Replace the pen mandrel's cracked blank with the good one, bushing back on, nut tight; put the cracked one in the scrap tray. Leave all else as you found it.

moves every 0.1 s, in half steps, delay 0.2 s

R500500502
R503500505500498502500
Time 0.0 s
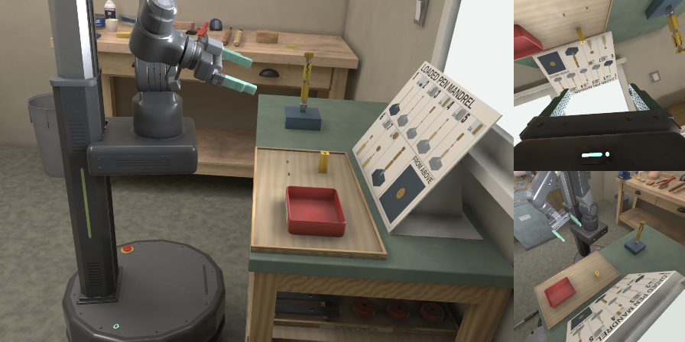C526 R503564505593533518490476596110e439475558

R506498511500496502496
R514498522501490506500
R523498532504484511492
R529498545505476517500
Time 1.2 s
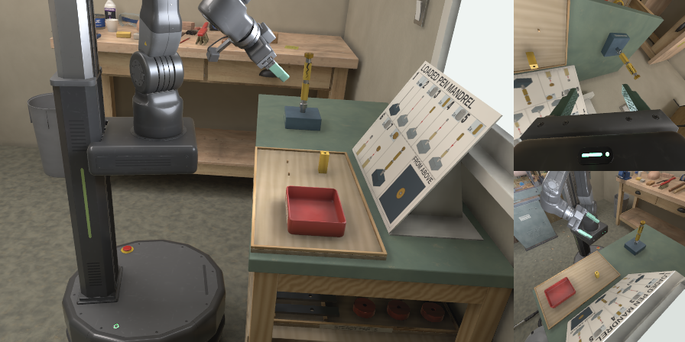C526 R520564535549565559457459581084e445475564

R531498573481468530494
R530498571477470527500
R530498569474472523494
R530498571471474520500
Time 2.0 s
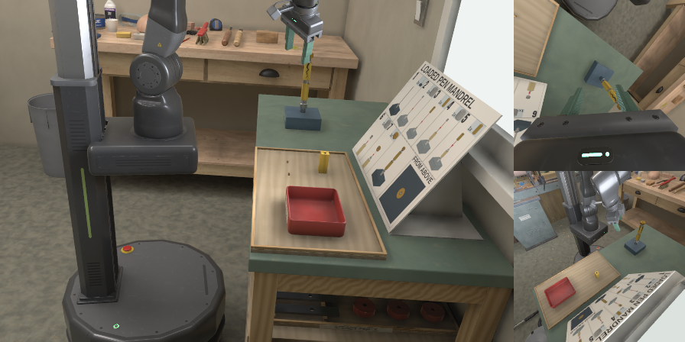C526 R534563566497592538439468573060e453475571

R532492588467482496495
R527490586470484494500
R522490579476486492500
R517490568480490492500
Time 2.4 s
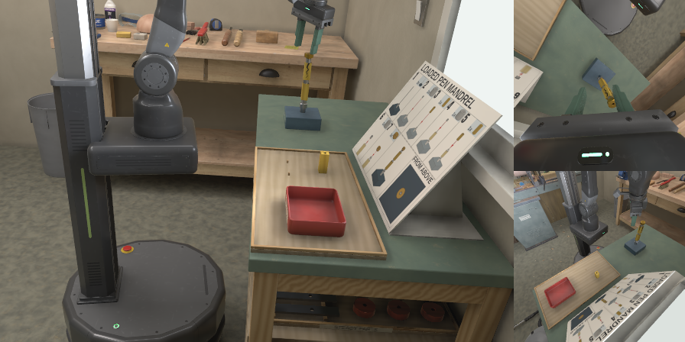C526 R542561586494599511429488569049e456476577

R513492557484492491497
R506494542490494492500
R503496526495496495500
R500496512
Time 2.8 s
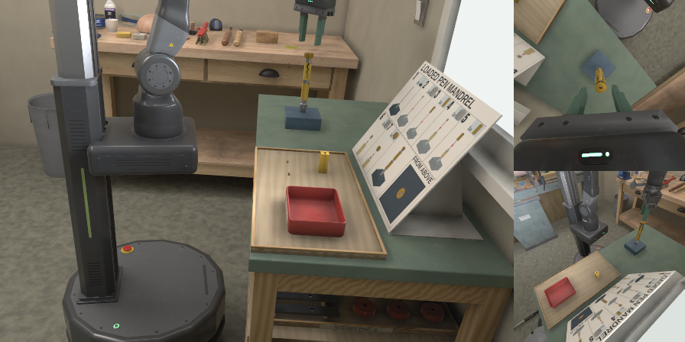C526 R545560597500600501425499566046e457476581

hold
hold
hold
hold
hold
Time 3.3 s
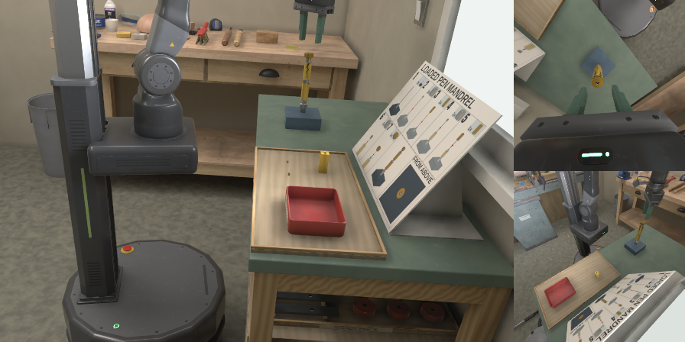C526 R545560598500600500424500565046e457476582

hold
R498500498
hold
R498498498
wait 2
R498502500
R498512498
R499526496
R501540494
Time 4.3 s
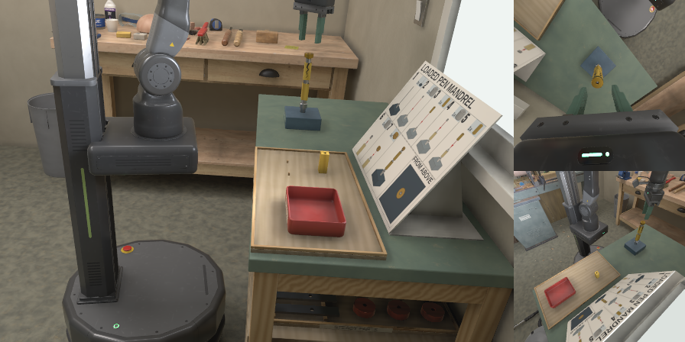C526 R545560598500600500424500565046e457476582

R501546494
R499538496
R498524498500500498500
R498512500
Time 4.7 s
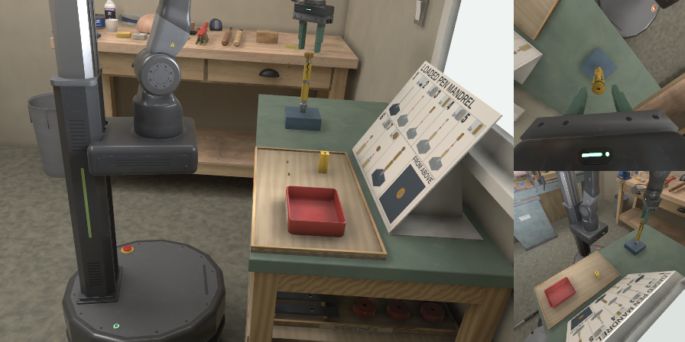C526 R545569597500600500424500565046e460477582

hold
hold
R498498498500500500460
R498498498500500500460
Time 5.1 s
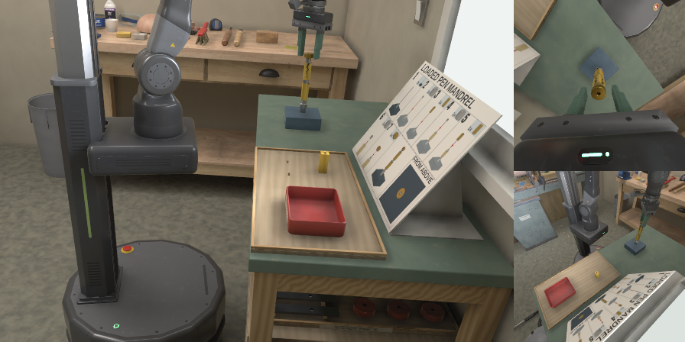C526 R545571597500600500424500565046e460477583

R498500498500500500460
hold
hold
R498498502500500500473
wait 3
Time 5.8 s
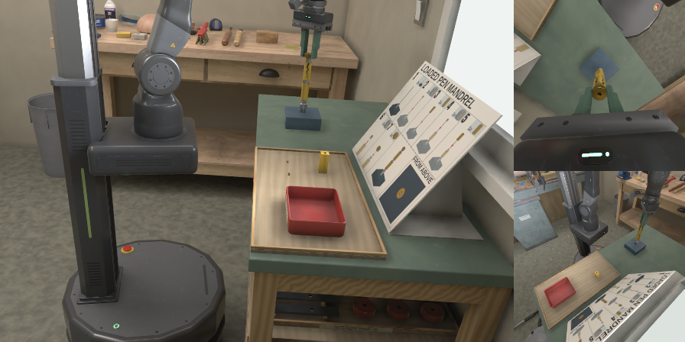C526 R545571597500600500424500565027e460477583

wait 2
R498498502500456500500
R498498502500412500500
R498498502500392500500
R496498503500390500500
R496498503500390502500
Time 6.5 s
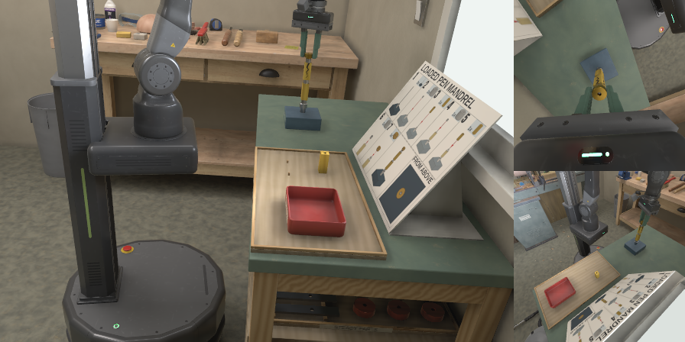C526 R545571596501600500401501511027e460477583

R496498503500390502500
R496498503500390502500
R496498501500390500500
R494498501500390500500
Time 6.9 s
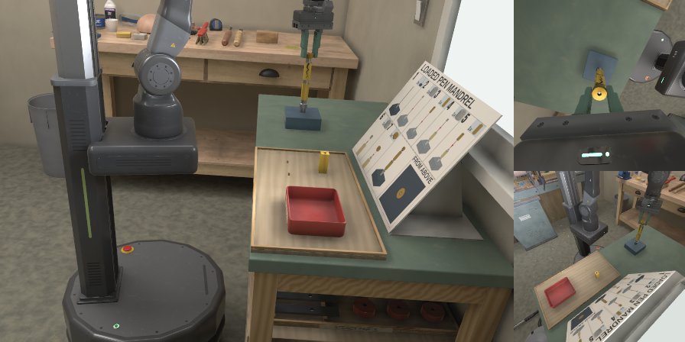C526 R545571597500600500417500445027e461477583

R494498501500390502500
R494498501500392502500
R494498501500392502500
R494498501498390502500
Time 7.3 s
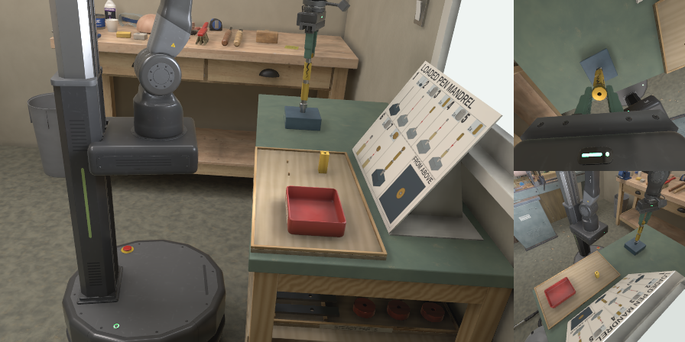C526 R545571597501600500481500402027e460477583

R494498501498390500500
R494498499500390500500
R494498499500390500500
R494498499498390502500
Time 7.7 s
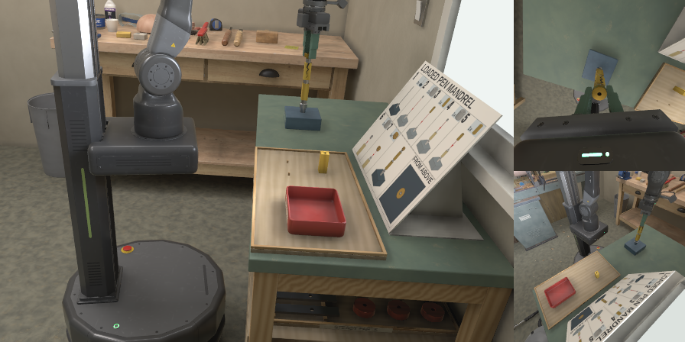C526 R545571597501600500565500424027e460477583

R496498499498392502500
R496498499498392500500
R496498499500390500500
R496498499500390500500
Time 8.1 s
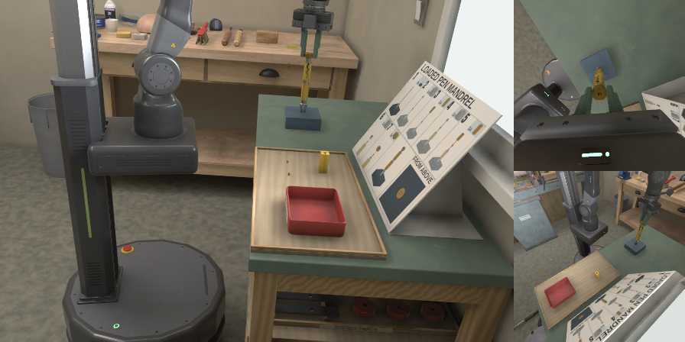C526 R545571597500600500599500483026e460477583

R496498499500390500500
R496498499498390500500
R498498498498392500500
R498498498500392502500
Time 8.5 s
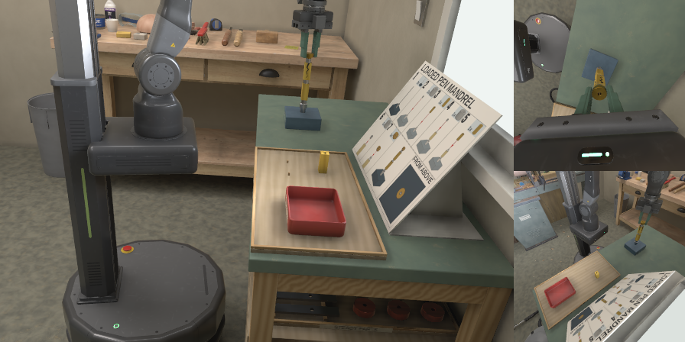C526 R545571597501600500574500567026e460477583

R498498498500392502500
R498498498498392500500
R498498498500398500500
R498498500500436500500
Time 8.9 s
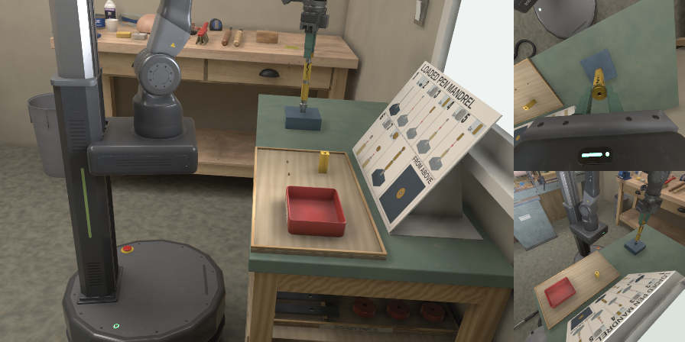C526 R545571597500600500505500600026e460477583

R498498500500476500500
hold
hold
R498498500500500500511
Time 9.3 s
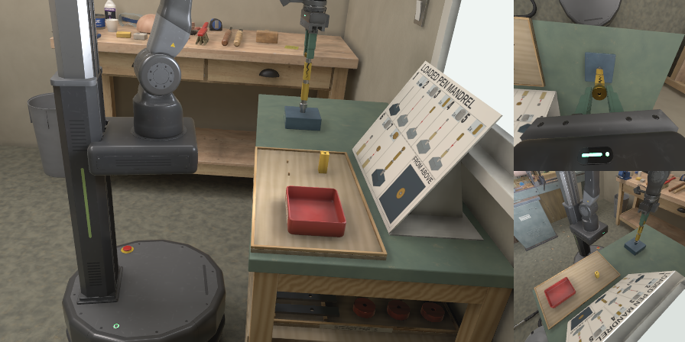C526 R545571597500600500486500599026e460477583

hold
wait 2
R498500500500508500500
R498500498500544500500
R498500498500582500500
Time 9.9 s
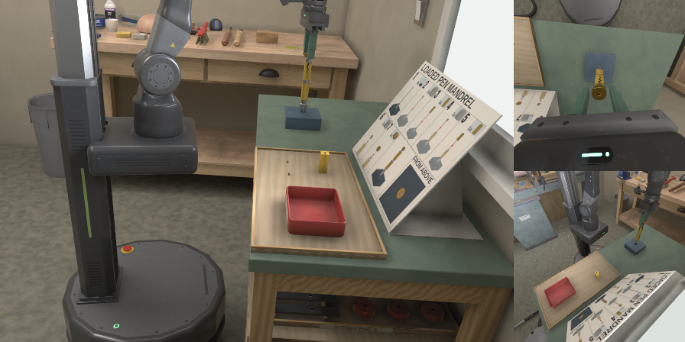C526 R545571597500600500486500599037e460477583

R500498500500602500500
R500498500500606500500
R498500500500606500500
R498500498500606500500
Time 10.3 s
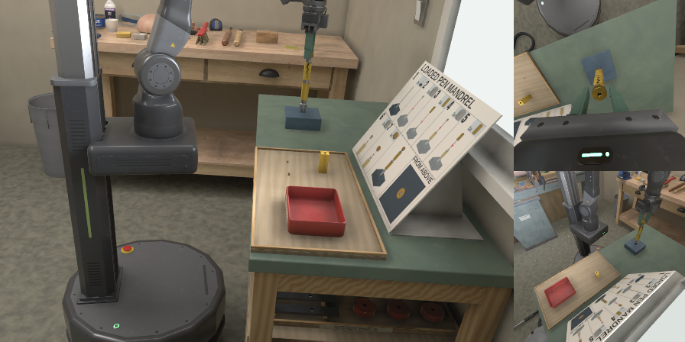C526 R545571597500600500553500585037e461477583

R498498500500606500500
R498498500500606500500
R498500500500606500500
R498500498500606500500
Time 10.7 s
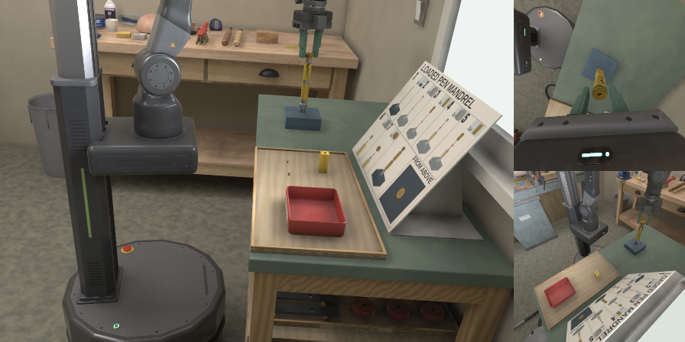C526 R545571597500600500597500523037e460477583

R500498500498606500500
R500498500498606500500
R498500500500606498500
R498500498500606498500
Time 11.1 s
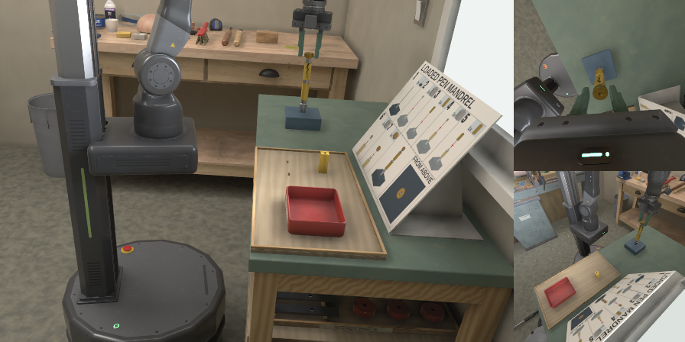C526 R545571597500600500590500457037e461477583

R498498500500606500500
R500498500502606500500
R498500500502604500500
R498500498500604500500
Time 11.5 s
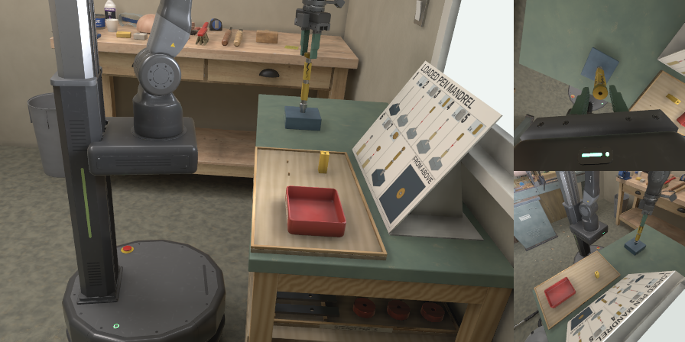C526 R545571597500600500524500403037e460477583

R498500500500606500500
R500498500500606500500
R498498498500606500500
R498498498500606500500
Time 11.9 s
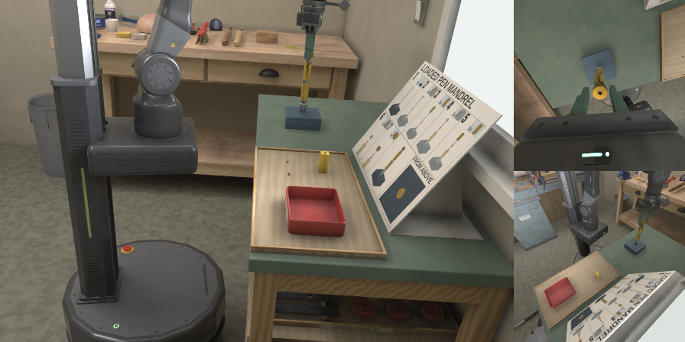C526 R545571597500600500458500409037e461477583

R498500500500606498500
R500500500500606498500
R498498498500606500500
R498498498500606500500
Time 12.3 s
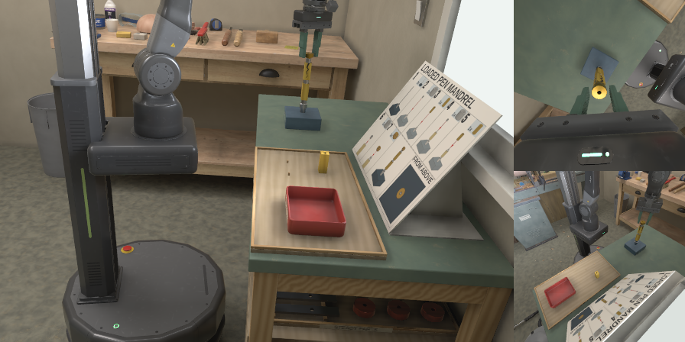C526 R545571597500600500406500465037e461477583

R498500500500606498500
R498500500500606498500
R498498500500606500500
R500498498500598500500
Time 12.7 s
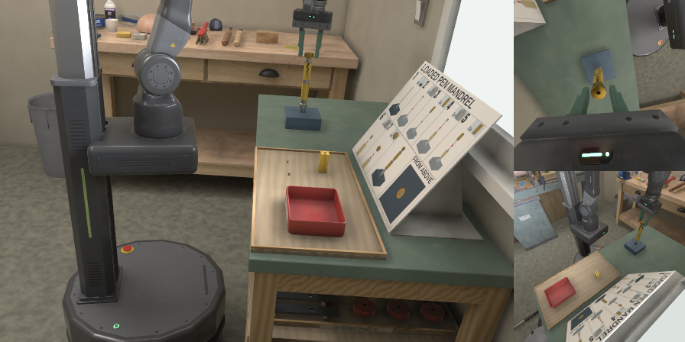C526 R545571597500600499413500550037e460477583

R500500498500562500500
R498500498500524498500
R498498500
R498498500500500500484
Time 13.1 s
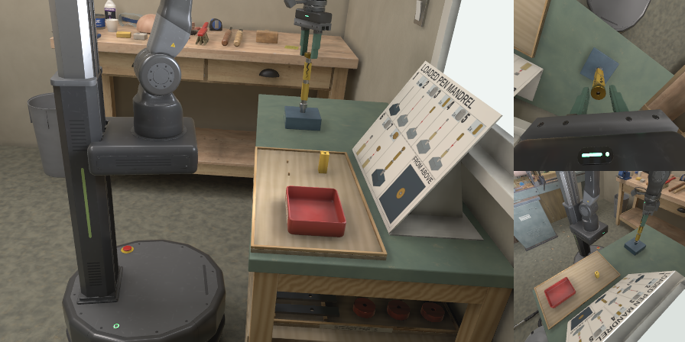C526 R545571597500600499446500584037e461477583

hold
hold
hold
hold
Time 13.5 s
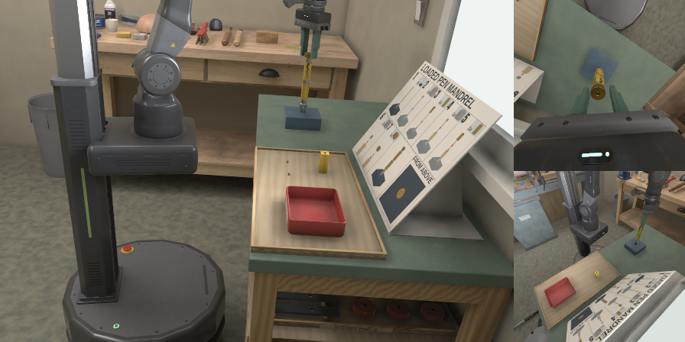C526 R545571597500600499446500584034e461477583

hold
R496498503502492500492
R496498503502454500500
R496498503500412500500
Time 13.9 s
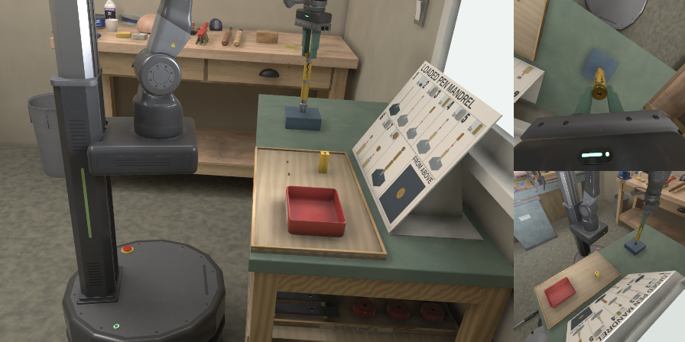C526 R545571597500600499444501583027e461477583

R496498503500390500500
R496498503500384502500
R496498503500384502500
R496498503500384502500
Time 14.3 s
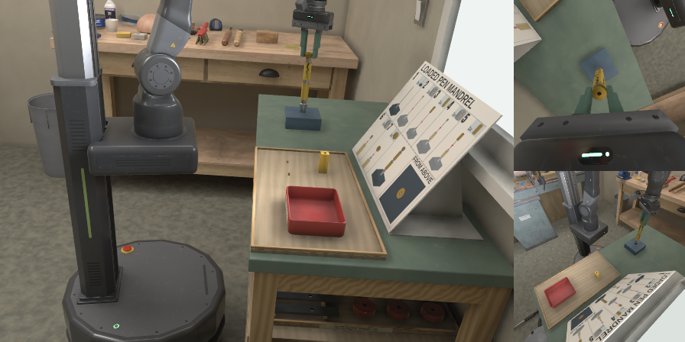C526 R545571597500600499403500526026e460477583

R496498503500384502500
R496498503500386502500
R496498503500386502500
R496498503500384502500
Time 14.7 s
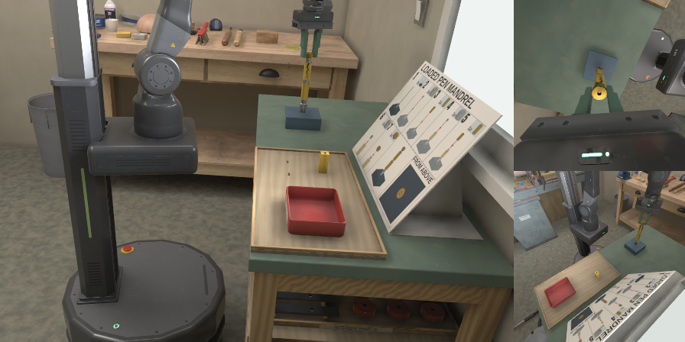C526 R545571597501600500422500437026e460477583

R496498503500384502500
R496498503500384502500
R496498503498384502500
R496498503498386502500
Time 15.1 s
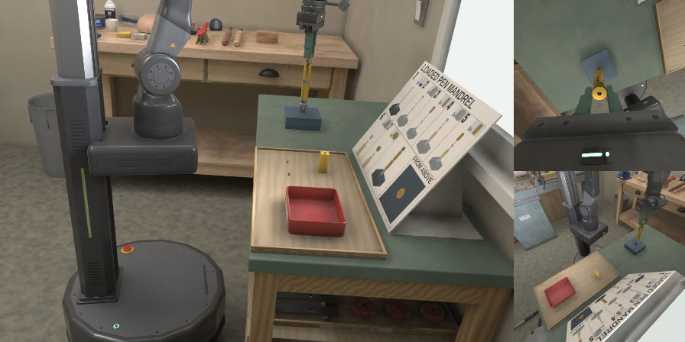C526 R545571597501600500484500401026e460477583

R496498503500386500500
R496498503500384500500
R496498503500384500500
R496498503500384500500
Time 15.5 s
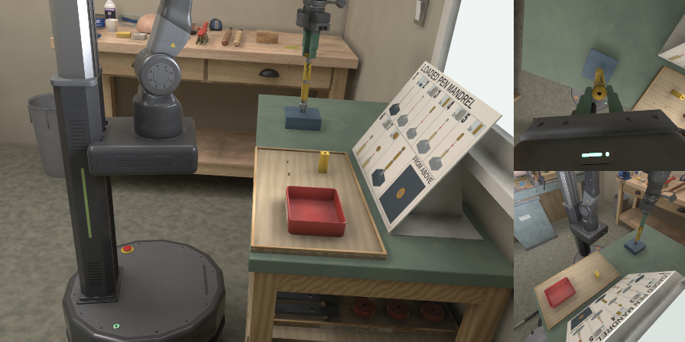C526 R545571597500600500563500422026e460477583

R496498503500384500500
R496498503500386500500
R496498503500386500500
R496498503498384500500
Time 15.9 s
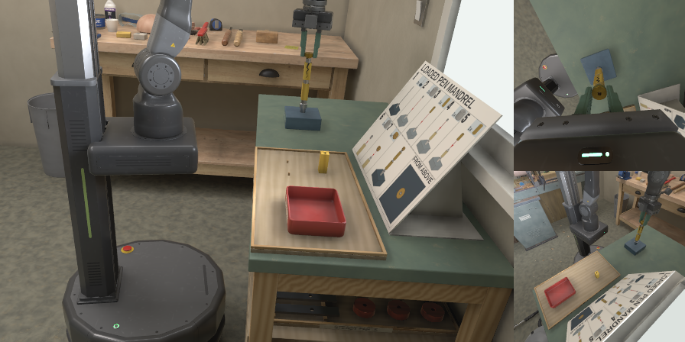C526 R545571597500600500600500494026e460477583

R496498503498384500500
R496498503500384502500
R496498503500386502500
R496498503500386502500
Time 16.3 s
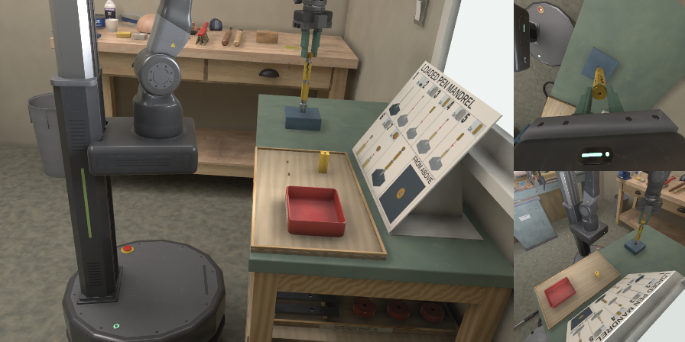C526 R545571597501600500571500570026e460477583

R496498503500384502500
R496498503500392500500
R496498503500432500500
R496498503500472500500
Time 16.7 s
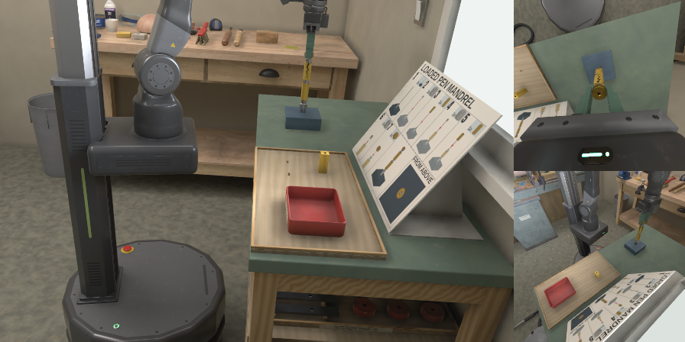C526 R545571597500600500498500600026e460477583

hold
hold
R498498500
hold
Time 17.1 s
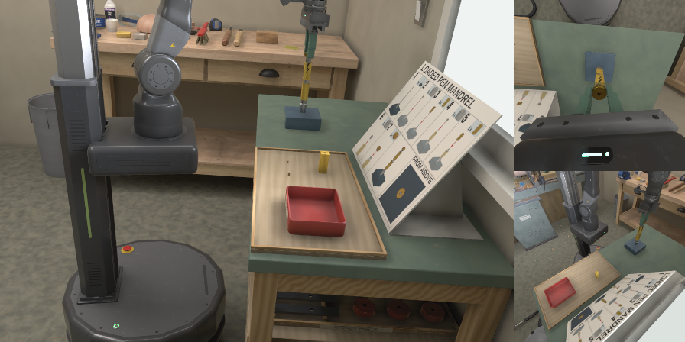C526 R545571597500600500486500599026e460477583

hold
hold
R498498500500500500511
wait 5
R498500500500504500500
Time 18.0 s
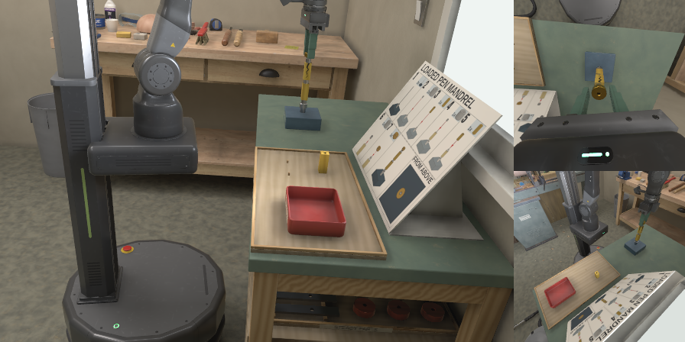C526 R545571597500600500486500599037e460477583

R498500500500538500500
R496500501500580500500
R498498500500606500500
R498498500500612500500
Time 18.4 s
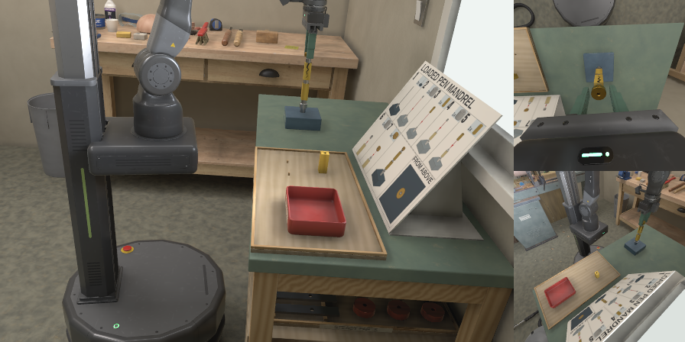C526 R545571597500600500515500599037e460477583

R498500500500614500500
R498500500500614500500
R498498498500614500500
R500498498500614500500
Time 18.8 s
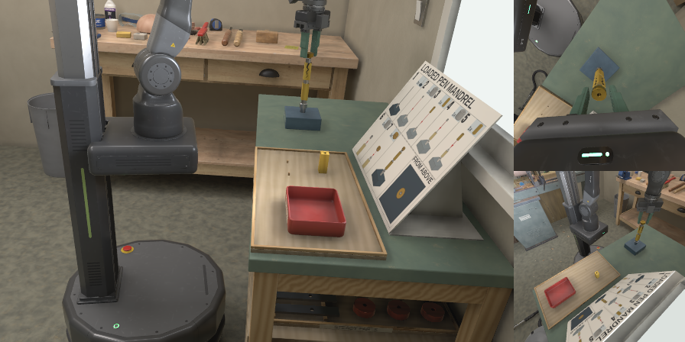C526 R545571597500600500588500547037e460477583

R500500498500614500500
R498500500500612500500
R498498500500612498500
R498498500500614498500
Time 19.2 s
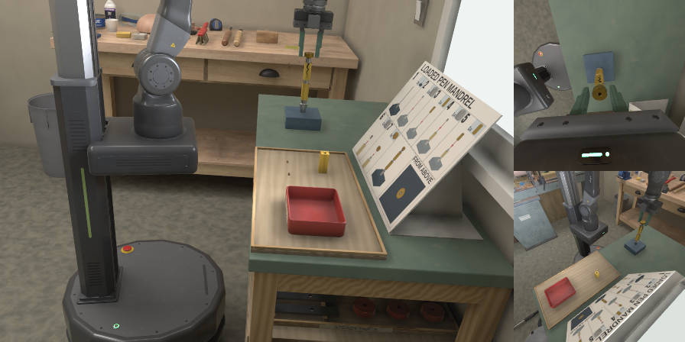C526 R545571597500600500594500466037e461477583

R498500498500614500500
R498500498500614500500
R500498500500614500500
R498498500500612500500
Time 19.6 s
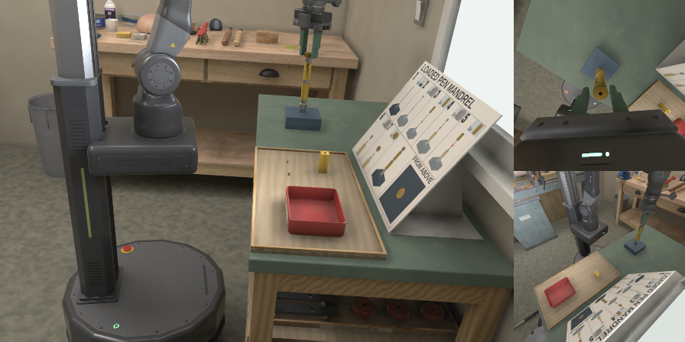C526 R545571597500600500547499412037e460477583

R498500500500612500500
R498500498500614500500
R500498498500614498500
R500498500500614498500
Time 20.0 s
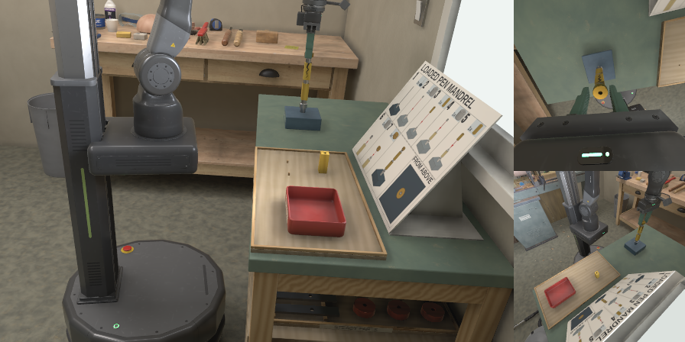C526 R545571597500600499457499410037e461477583

R498500500502614498500
R498500500502612500500
R498498498500612500500
R500498498500614500500
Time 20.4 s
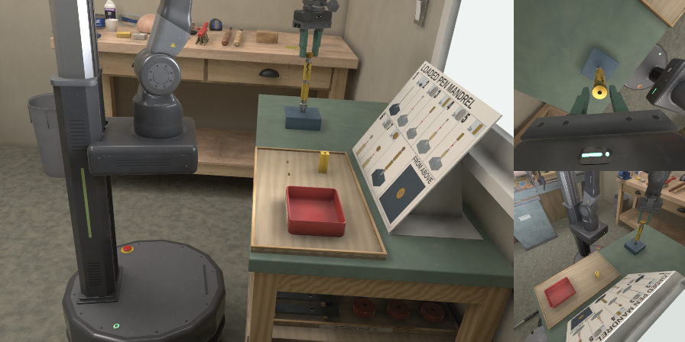C526 R545571597500600500404500471037e460477583

R498500500500614498500
R498500500500614498500
R498498500500614500500
R500498498500610500500
